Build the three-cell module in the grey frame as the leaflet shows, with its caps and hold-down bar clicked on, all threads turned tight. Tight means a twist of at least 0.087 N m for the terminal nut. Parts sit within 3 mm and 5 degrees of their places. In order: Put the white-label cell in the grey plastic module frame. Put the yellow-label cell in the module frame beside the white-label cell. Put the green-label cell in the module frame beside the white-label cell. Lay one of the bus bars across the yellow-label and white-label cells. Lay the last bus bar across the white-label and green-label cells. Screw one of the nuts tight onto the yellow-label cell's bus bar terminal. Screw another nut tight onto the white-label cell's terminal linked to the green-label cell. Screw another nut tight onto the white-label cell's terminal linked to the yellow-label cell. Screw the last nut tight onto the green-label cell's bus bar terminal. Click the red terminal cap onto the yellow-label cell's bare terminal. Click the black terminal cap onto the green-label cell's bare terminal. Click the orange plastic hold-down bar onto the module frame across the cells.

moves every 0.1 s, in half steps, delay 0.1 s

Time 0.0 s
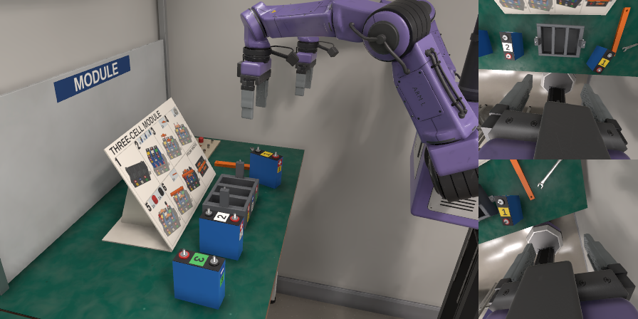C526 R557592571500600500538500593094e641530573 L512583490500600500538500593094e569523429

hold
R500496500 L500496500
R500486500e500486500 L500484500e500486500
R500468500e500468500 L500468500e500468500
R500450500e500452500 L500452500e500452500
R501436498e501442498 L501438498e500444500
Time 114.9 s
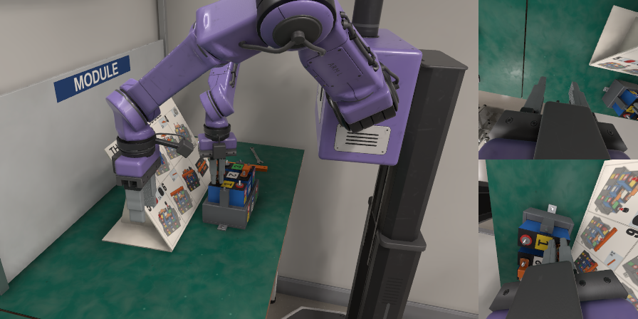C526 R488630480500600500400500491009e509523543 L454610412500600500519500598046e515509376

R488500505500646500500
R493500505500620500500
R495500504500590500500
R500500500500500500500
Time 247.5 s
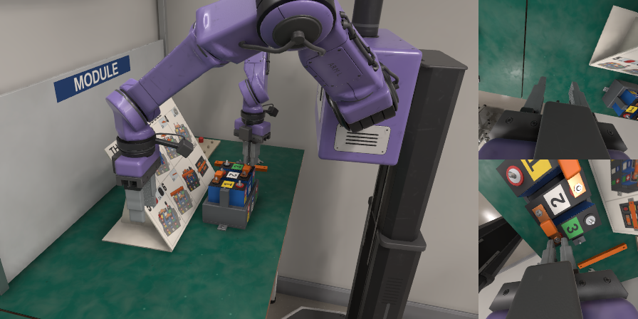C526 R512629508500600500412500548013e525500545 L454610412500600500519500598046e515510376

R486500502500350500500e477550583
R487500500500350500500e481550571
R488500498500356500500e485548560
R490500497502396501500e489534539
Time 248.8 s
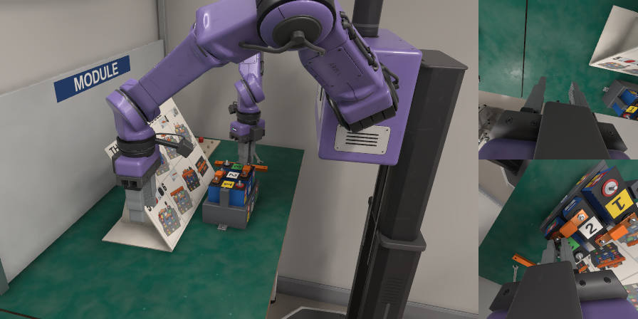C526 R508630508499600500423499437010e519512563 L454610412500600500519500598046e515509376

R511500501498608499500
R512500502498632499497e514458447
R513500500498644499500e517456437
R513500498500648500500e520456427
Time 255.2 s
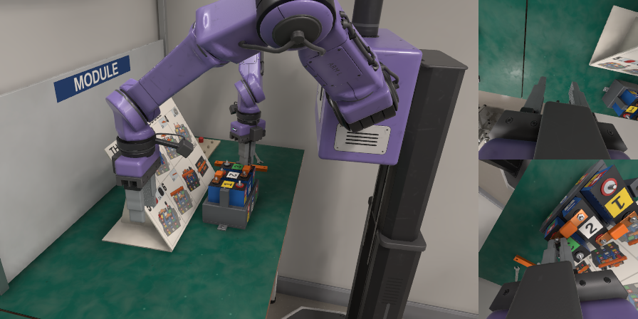C526 R509630508499600500420499441010e519513564 L454610412500600500519500598046e515509376

R512500504500622500500e512462455
R512500502498640499500e516456443
R514500498498648499500e518454431
R513500496498650499500e522454423
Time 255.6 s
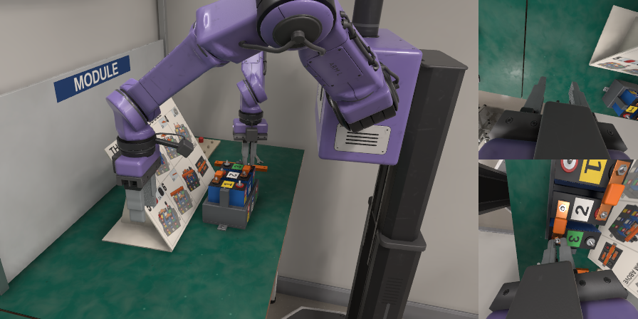C526 R510630508499600500400499503010e521507557 L454610412500600500519500598046e515509376

R513500493500650500500e526458416
R509500491500650500500e528462413
R507500490500642500500e527468417
R504500493499604502500e520480440
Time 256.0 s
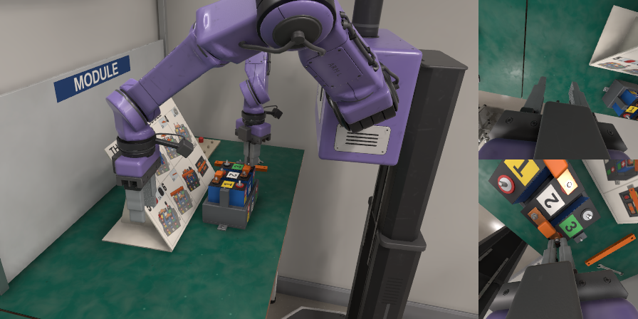C526 R512630507500600500435499576010e525500544 L454610412500600500519500598046e515510376

Re512490468
R498500499500524500500
hold
hold
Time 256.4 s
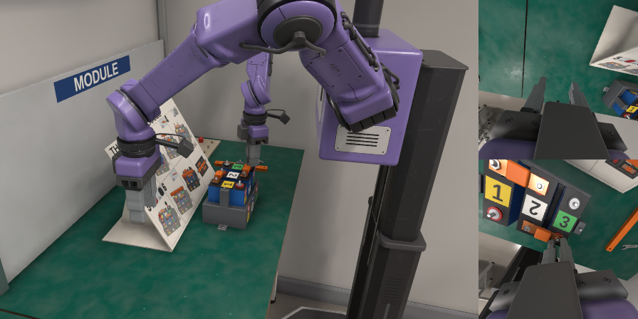C526 R513630506500600501466499594010e527498536 L455610412500600500519500598046e515510376

hold
hold
R496500503500472500503
R495500504500442500500
R494500508500404500500
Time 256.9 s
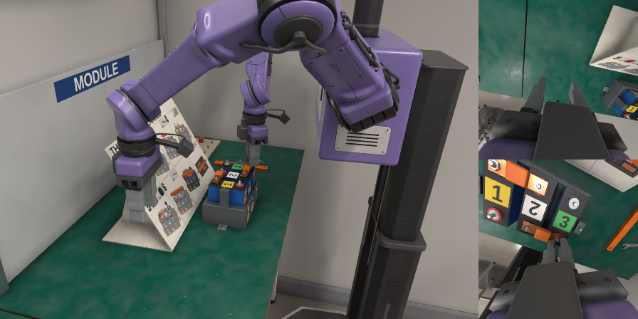C526 R513630506500600501464499593012e527498537 L455610412500600500519500598046e515510376

R493500510500376500500
R491500509500360500500
R490500506500352500500e475544586
R487500502500350500500e477548583
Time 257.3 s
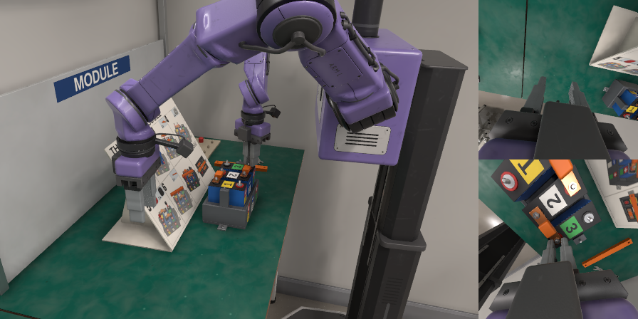C526 R512630508500600500417500556013e523502547 L454610412500600500519500598046e515510376

R486500502502350501500e479550575
R487500500502350501500e482550565
R488500498502358501500e486546553
R492500498500398500500
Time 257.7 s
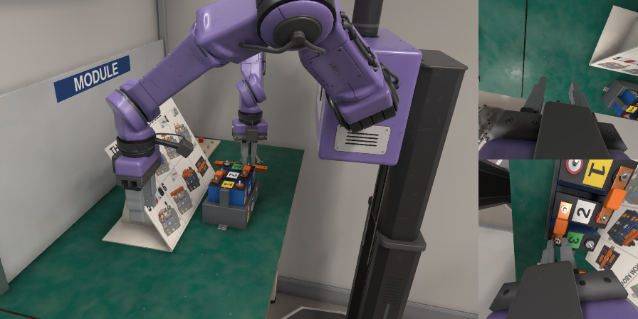C526 R510630508500600500403500476013e520510560 L454610412500600500519500598046e515509376

R496500498500442500500
hold
hold
hold
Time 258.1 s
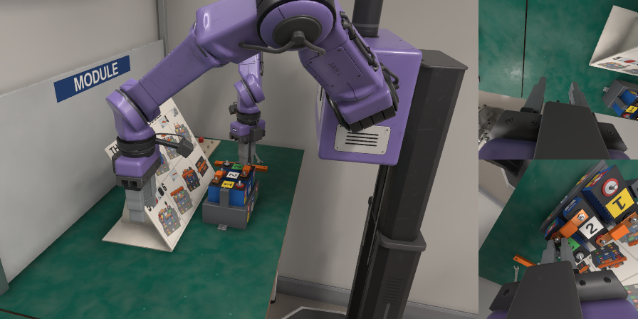C526 R508630508500600500423500436013e519514564 L454610412500600500519500598046e515510376

hold
R503500499500528500495
R504500502500556500500
R508500502500594500500e508470468
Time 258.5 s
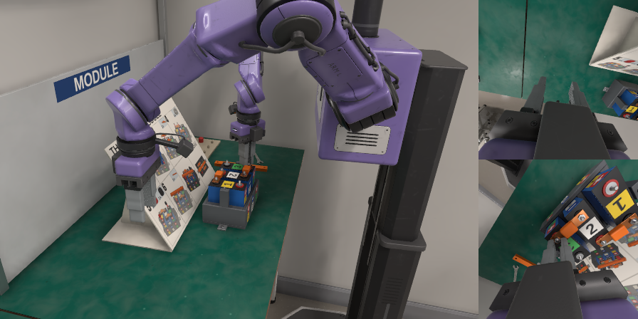C526 R509630508500600500422500438009e519513564 L454610412500600500519500598046e515509376

R510500503499622502500e512462456
R512500502499640502497
R513500500498648499500
R513500496498650499500
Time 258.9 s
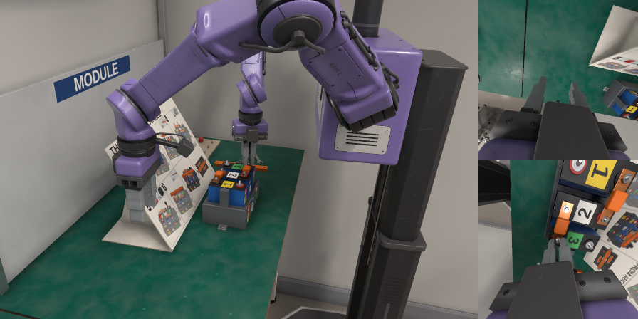C526 R510630508499600500400499492009e520508557 L455610412500600500519500598046e515509376

R511500492498650499500e525458418
R509500491500650500500e527462415
R507500490500642500500e526468419
R504500493499604502500e520478440
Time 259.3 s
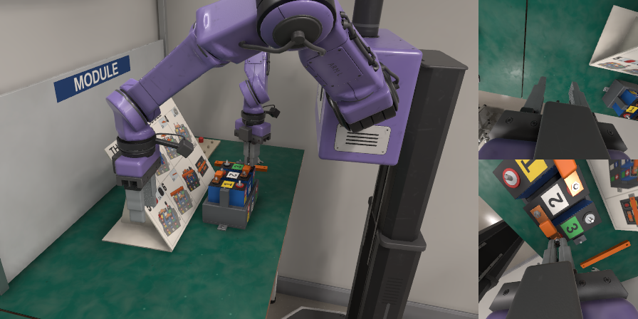C526 R512630507500600500428500569009e524500544 L455610412500600500519500598046e515510376

Re512488468
hold
R497500501500506500500
hold
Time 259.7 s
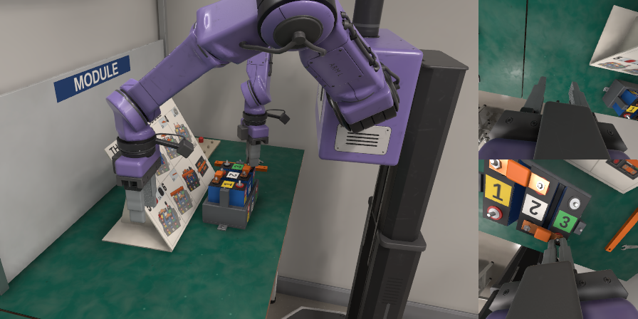C526 R513630506499600500465499594009e527498537 L455610412500600500519500598046e515510376

hold
hold
R496500503500472500504
R495500504500442500500
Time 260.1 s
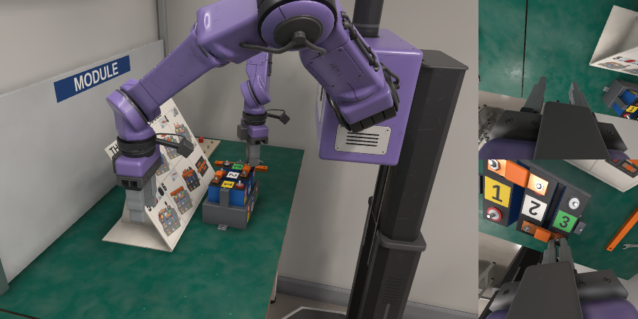C526 R513630506500600500466500594009e527498537 L455610412500600500519500598046e515510376

R494500508500404500500
R494500508500378500500
R491500509500362500500e475536582
R489500508502354501500e476544585
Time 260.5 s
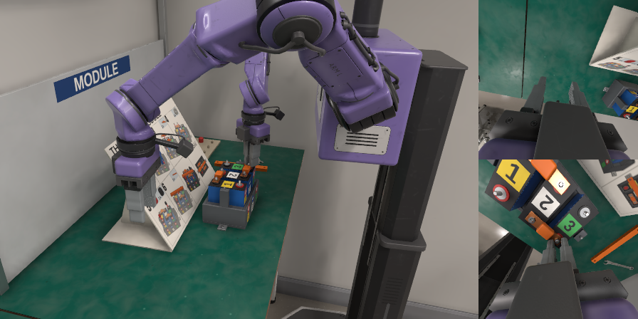C526 R512630507500600500430500571013e524501545 L454610412500600500519500598046e515510376

R487500504502352501500e478548581
R486500502502350501500e481550571
R486498497500350500500e485548564
R488500496500358500500e487546554
